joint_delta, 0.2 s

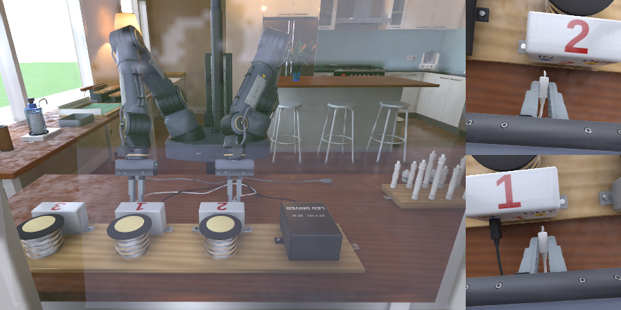R joints -1 43 -4 97 -47 21 37, 579 -218 63, 39 0 -92, -1 -100 -1, 12. L joints -17 52 -1 92 -54 29 58, 581 70 63, 39 -1 -92, -1 -100 0, 12. Torso joints 517. Base. Camera 1311 66 482, -94 0 -35, 0 100 -1

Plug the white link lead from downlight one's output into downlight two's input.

R504510509477507518488488 L504511501481502506491488 B500500500
